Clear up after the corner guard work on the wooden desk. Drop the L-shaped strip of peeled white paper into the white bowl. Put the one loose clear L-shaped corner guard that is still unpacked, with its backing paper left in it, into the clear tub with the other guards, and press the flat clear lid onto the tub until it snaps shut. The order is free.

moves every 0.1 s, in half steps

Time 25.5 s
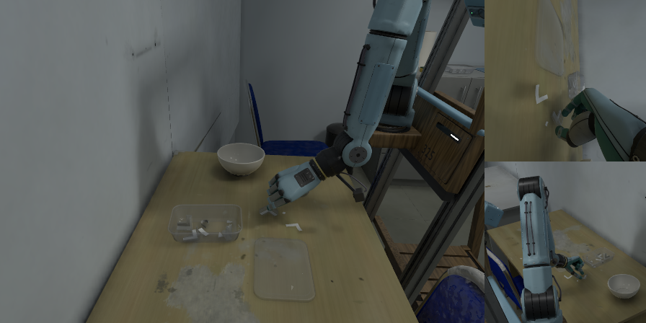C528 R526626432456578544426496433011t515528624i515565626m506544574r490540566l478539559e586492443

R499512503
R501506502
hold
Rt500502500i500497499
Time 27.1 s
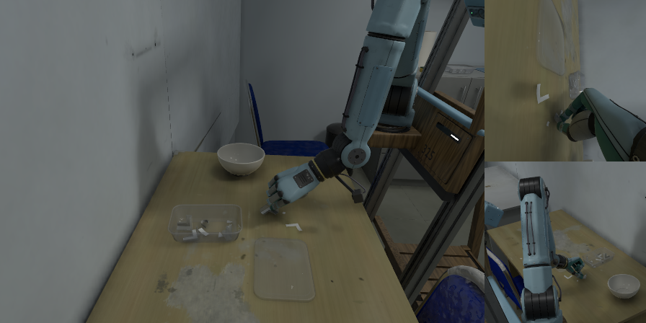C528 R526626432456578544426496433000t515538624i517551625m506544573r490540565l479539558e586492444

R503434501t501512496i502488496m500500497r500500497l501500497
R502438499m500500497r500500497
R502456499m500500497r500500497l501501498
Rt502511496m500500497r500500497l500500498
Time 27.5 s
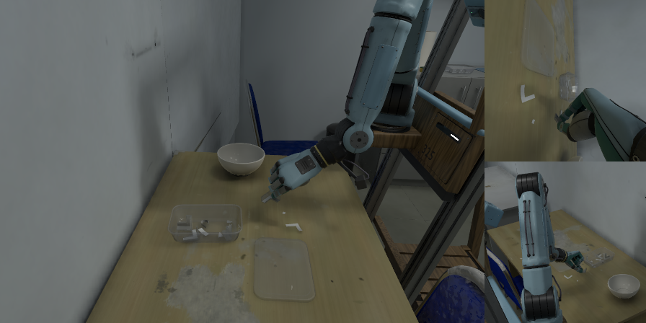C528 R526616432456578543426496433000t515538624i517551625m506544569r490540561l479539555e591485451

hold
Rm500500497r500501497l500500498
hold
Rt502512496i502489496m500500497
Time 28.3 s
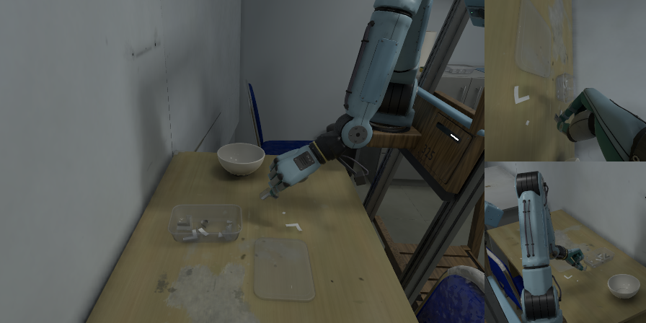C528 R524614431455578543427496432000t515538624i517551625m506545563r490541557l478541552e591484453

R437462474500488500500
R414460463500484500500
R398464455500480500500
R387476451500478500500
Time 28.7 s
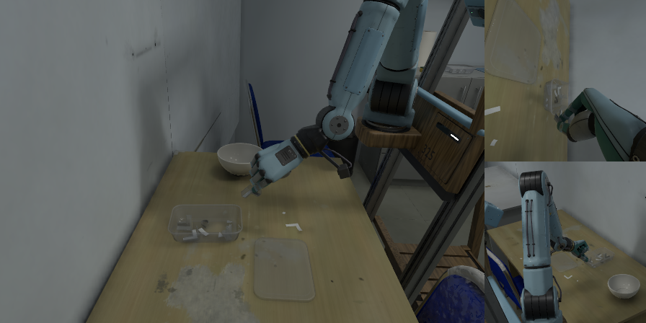C528 R510608425452578539433496426000t515538624i517551625m506545562r490542556l478541551e588483455

R384490450498478501500
R390506452498480501500
R401518458498482501500
R423524467500486500500
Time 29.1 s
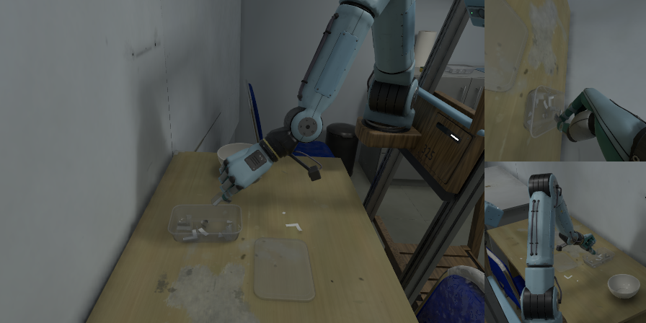C528 R493610417448579534441496419000t515538624i517551625m506545562r490542556l478541551e579488454

R445522477500488500500
R470514487
hold
hold
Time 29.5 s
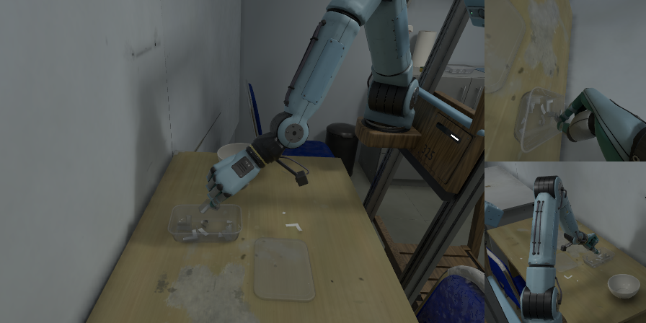C528 R488612415447579532445496417000t515538624i517551625m506545562r490542556l478541551e573492453

R500498500498500501500
hold
hold
R503510501
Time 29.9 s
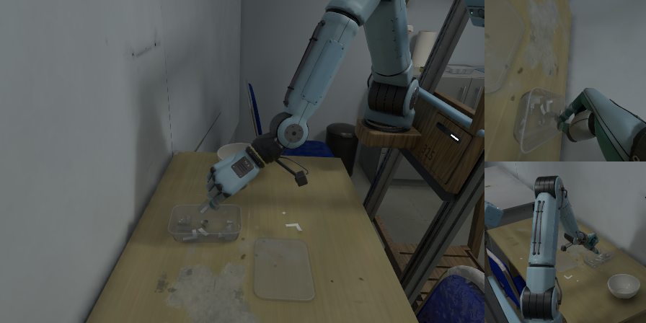C528 R487612415447579531445496417000t515538624i517551625m506545562r490542556l478541551e572492453

R503522501
R501542502
R500556500
R500560500
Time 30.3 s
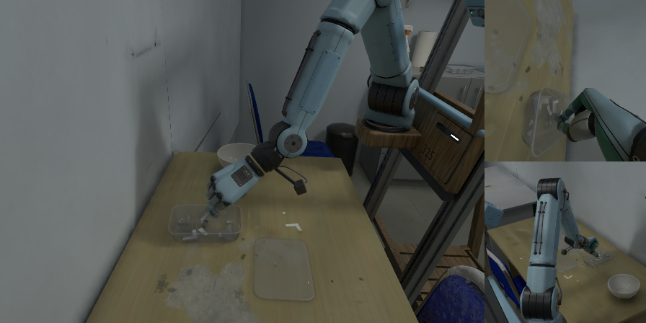C528 R487619415447579531445496417000t515538624i517551625m506545562r490542556l478541551e569495452

R501554502
R501540502
R503526501
R502514499
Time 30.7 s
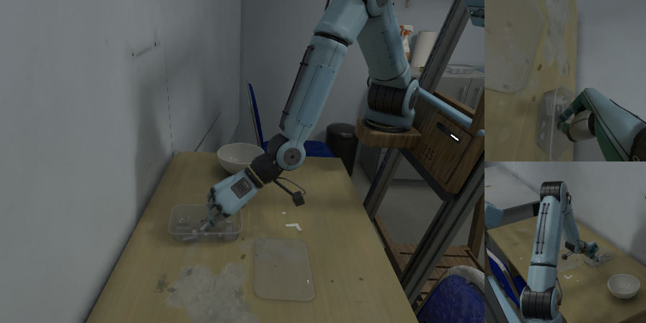C528 R487626415447579531445496417000t515538624i517551625m506545562r490542556l478541551e565500449

hold
hold
hold
hold
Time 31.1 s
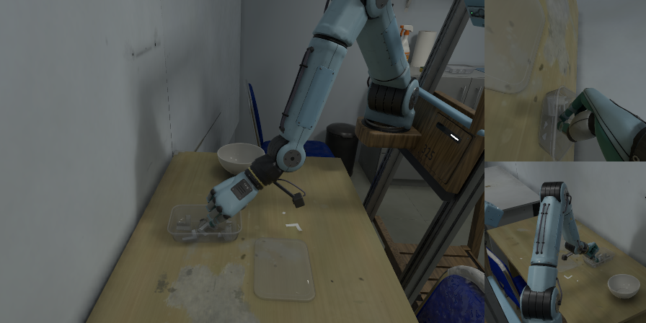C528 R487626414447579531445496417000t515538624i517551625m506545562r490542556l478541551e564501449

R501498502t502506498i501495498
R502496504t499500500i500501500
Rt500499500
R501494502
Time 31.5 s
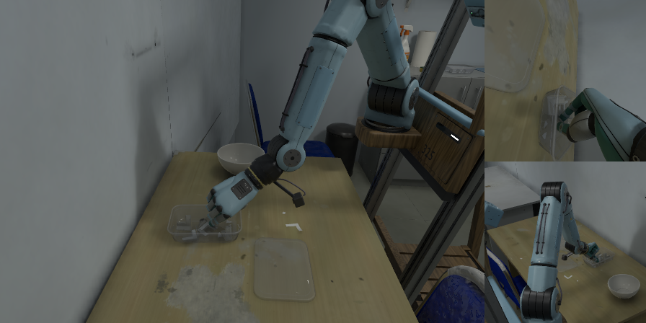C528 R487626415447579531445496417000t515536624i517553626m506545562r490542556l478541551e564500449

Rt500499500i499500500
R501492502t500499500i500501500
R503484501t500495500i499505500m500500501
R503472501t500492500i499511500m500500502r500499502l501498503
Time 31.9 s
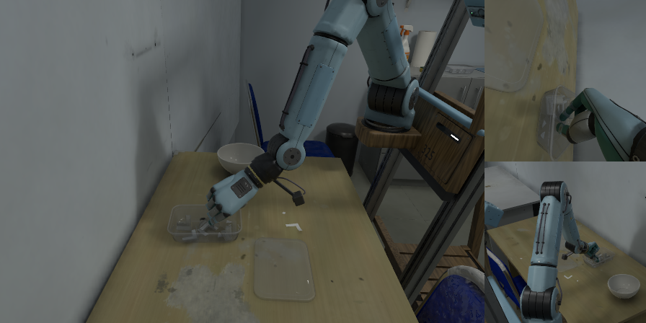C528 R487625415447579531445496417003t515533624i516555626m506546563r490542556l478541551e565500449

R502446499i499510500m500499504r500499506l501498505
R500420500t500497500m500498508r500499505l500499504
R502408499t500501500m500499504l500500502
R501412502t500502500m500498505r500500502l500500502
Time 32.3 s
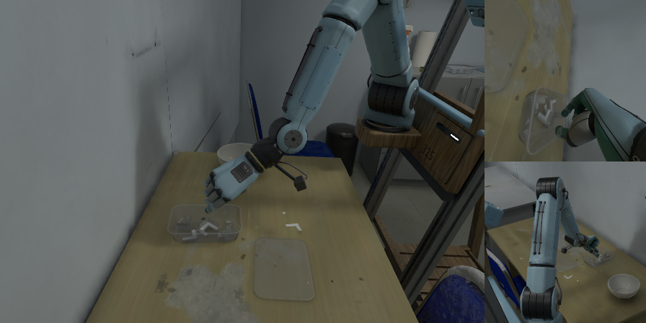C528 R487614415447579531445496417010t515529624i516564626m506544569r490541562l478540556e570494452

R503436501m500499504r500500502
Rr500500502
Rr500500502l500500502
R501494502500502500500m500501501r500500502
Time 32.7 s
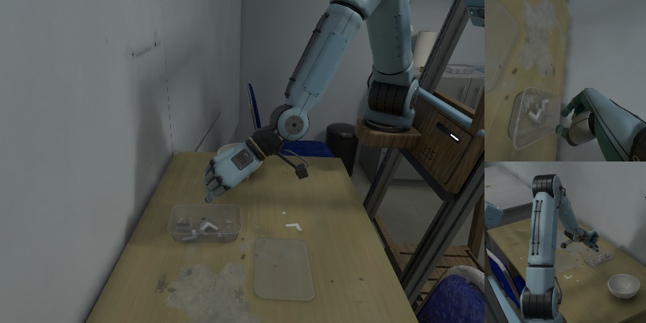C528 R487608415447579531445496417008t515530624i516564626m506543573r490541564l478539558e575489455

Rr500500502
Rl501500501
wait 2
Rt500493502i499510501m499501505r500500501
Rt498471501i499531498m498512524r499501515l500499507
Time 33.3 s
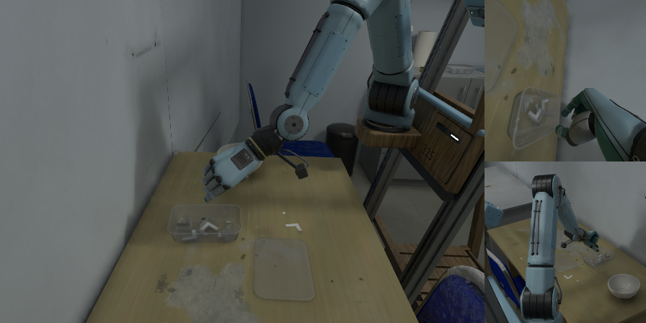C528 R487608415447579532444496417009t515530624i515564626m506543574r490541566l479539559e575489454

Rt499452494i500552489m497546540r497523541l499505528
Rt501450485i503548484m497577528r497566544l494539544
Rt499463482i506533484m500572506r498580522l490579521
Rt500481487i506516490r501560499l491574496
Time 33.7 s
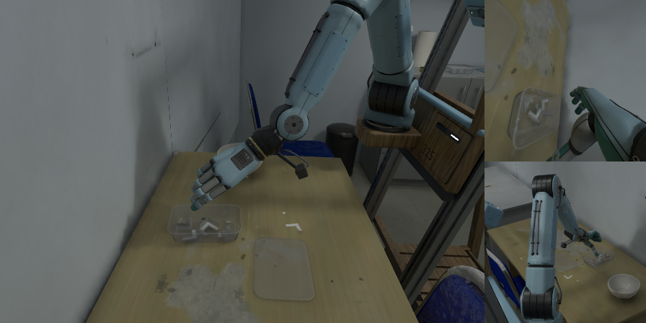C528 R487608415447579532444496417096t514472614i518623612m503616614r487600616l472580606e575489454

Rt501493494i503507495r501529490l497544479
Rt501497496m500504498r500512493l500515487
R504498498t501502502i500498502m500499501r500500501l503499502
R508496494500504500500t500504504i500495505m500495505r500496504l503496505
